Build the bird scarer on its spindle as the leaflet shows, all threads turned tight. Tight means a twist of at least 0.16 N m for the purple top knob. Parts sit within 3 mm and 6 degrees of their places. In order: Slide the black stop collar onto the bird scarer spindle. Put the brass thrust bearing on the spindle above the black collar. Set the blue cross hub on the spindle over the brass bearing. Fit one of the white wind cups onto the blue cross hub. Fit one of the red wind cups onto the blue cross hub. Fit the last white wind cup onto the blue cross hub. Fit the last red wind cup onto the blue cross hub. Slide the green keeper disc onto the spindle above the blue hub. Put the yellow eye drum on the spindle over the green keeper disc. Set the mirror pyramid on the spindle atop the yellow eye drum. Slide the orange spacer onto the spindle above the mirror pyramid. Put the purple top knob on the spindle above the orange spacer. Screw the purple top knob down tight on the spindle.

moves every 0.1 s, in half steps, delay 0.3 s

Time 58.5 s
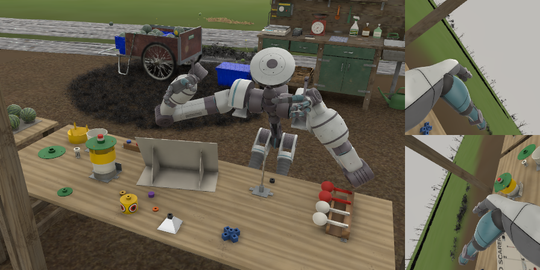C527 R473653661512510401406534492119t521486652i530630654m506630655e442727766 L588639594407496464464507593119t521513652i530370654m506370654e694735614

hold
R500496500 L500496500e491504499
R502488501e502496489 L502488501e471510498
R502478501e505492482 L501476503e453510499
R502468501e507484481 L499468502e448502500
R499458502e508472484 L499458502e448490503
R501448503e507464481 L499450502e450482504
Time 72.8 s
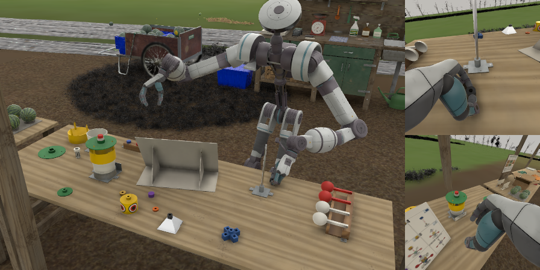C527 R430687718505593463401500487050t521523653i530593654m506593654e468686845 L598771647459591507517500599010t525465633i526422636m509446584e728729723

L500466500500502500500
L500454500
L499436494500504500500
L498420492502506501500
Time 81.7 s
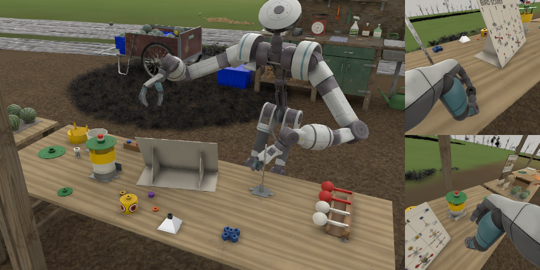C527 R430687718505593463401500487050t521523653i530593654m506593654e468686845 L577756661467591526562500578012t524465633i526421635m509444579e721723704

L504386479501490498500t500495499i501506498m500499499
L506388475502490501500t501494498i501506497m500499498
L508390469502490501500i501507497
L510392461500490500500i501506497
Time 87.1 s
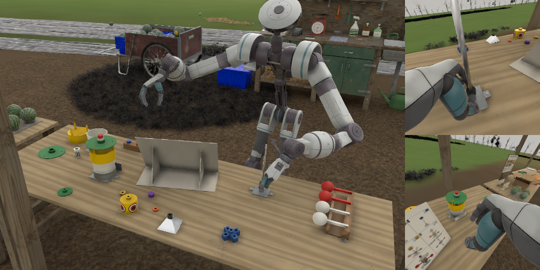C527 R430687718505593463401500487050t521523653i530593654m506593654e468686846 L580761624462591518541500591011t524464633i526421635m509444579e711724697

Lt500499499i500502499
Lt500501500i500499500
hold
Lt500501500
L500500500t500502500i500499500
Lt500504501i500497500
Lt500507500i499492499m500501504
Lt500506500i499491499m500500507
Lt500503500i499495500m500500507
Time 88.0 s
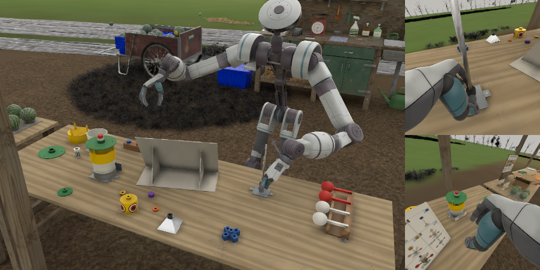C527 R430687718505593463401500487050t521523653i530593654m506593654e468686845 L580762624462591518541500591013t524465633i526419635m509444579e711724697

Lm500500508
L500496500m500501506
L501494498i500501500m500501506
L508494495
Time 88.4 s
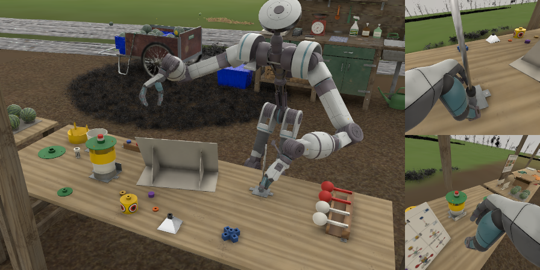C527 R430687718505593463401500487050t521523653i530593654m506593654e468686845 L580762624462591518541500591024t524472633i525410634m509445585e711724697

L520494491
L536484485
L550474477
L563464469500498500500
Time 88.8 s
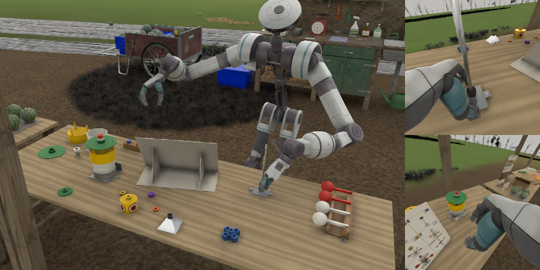C527 R430687718505593463401500487050t521523653i530593654m506593654e468686845 L580761623462591518541500591023t524472633i525411635m509446592e711724697

L567458465502496501500
L571444455502496501500
L571438448502494501500
L570432442502494501500
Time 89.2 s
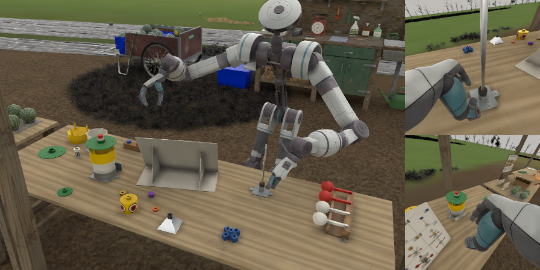C527 R430687718505593463401500486050t521523653i530593654m506593654e468686846 L590756619462591517541500591023t524472633i525411635m509446593e719718696

L566432440502494501500
L567430439499492502500e536442480
L568432441499492502500
L570432442502492501500
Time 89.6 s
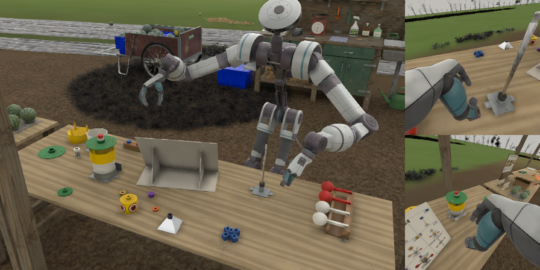C527 R430687718505593463401500486050t521523653i530593654m506593654e468686846 L604744609460590517537500593023t524472633i525411635m509446593e728708693

L570430442502492501500
L571432441502492501500
L571434443499492502500
L571434443499492502500
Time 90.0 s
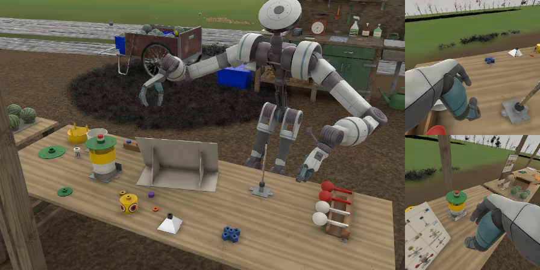C527 R430687718505593463401500486050t521523653i530593654m506593654e468686845 L618729597458590515532500595023t524472633i525411635m509446593e735697690

L571434443501492503500
L571432443502492501500
L570436445500494500500
L563442450500494500500
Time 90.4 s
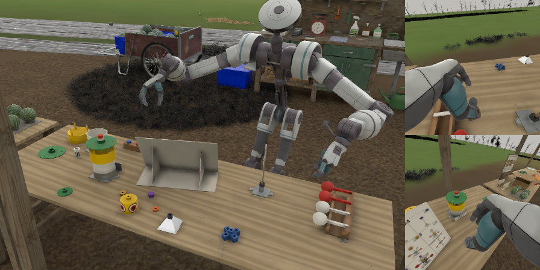C527 R430687718505593463401500486050t521523653i530593654m506593654e468686845 L632715585456589512527500596023t524472633i525411635m509446593e740687688

L553452458
L537464471500496500500
L523478482
hold
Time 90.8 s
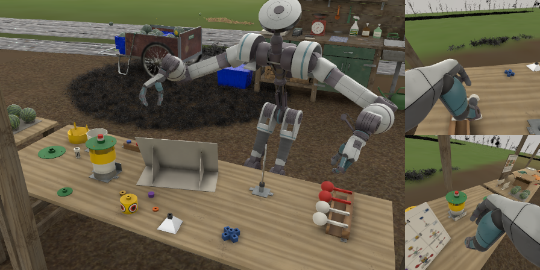C527 R430687718505593463401500486050t521523653i530593654m506593654e468686845 L646702574455588511522500597023t524472633i525411635m509446593e742679686

L502498497
hold
hold
hold
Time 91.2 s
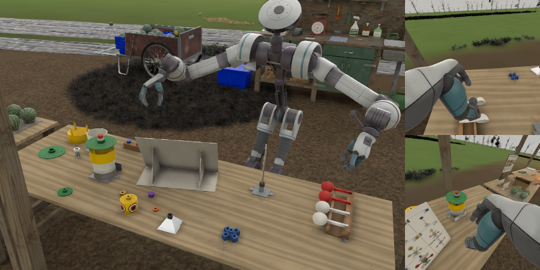C527 R430687718505593463401500487050t521523653i530593654m506593654e468686845 L652697569454588510521499598023t524472633i525411635m509446593e742677684

B502501495
B505502487
B509504476
L498502496500500500500 B513505466
B517506456
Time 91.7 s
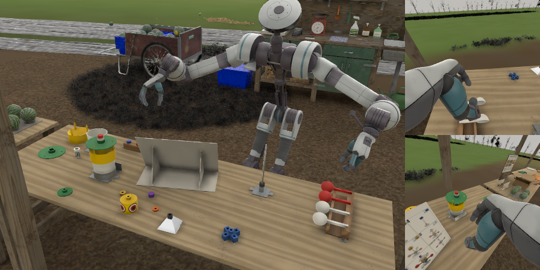C527 R430687719505593463401500487050t521523653i530593654m506593654e468686846 L651697569454588510521500598023t524472633i525411635m509446593e742677684

L498502499 B521507447
B524508439
B527509432
B529510427
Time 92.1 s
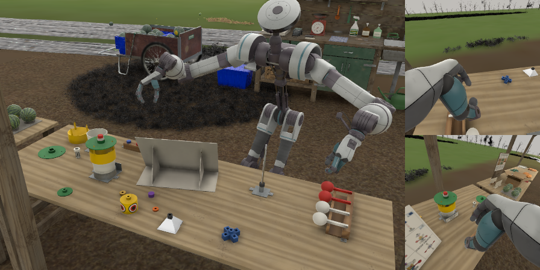C527 R422686732501593463400500496050t521523653i530593654m506593654e471686855 L629697563455588514530500595023t524472633i525411635m509446593e729677669

B530510422
B532510418
B533511415
B534511414
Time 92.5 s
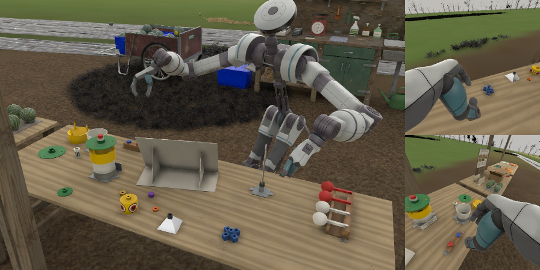C527 R408686761494593463401500515050t521523653i530593654m506593654e479686872 L579697556459588522547500588023t524472633i525411635m509446593e698677641

B534511414
B533511416
B532510418
B530510422
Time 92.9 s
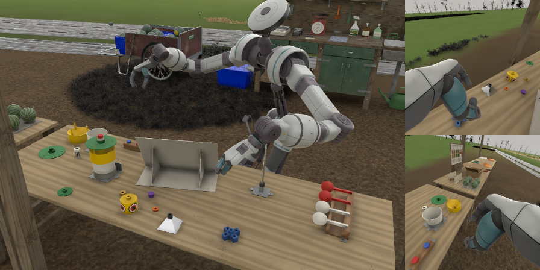C527 R398687801486593465407500538050t521523653i530593654m506593654e494686892 L516697561465588532567499574023t524472633i525411635m509446593e652677616

B529509427
B526509433
B523508440
B520507448
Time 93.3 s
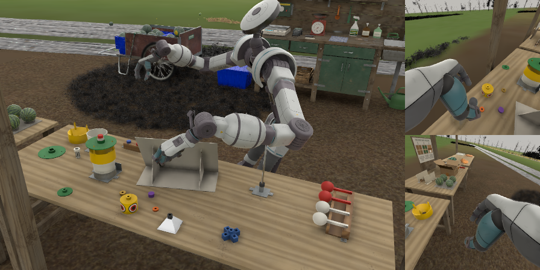C527 R398687841478593470419500558050t521523653i530593654m506593654e513686908 L457697581474588539582499557023t524472633i525411635m509446593e601677602

B517506457
B513505467
B509504477
B505502487
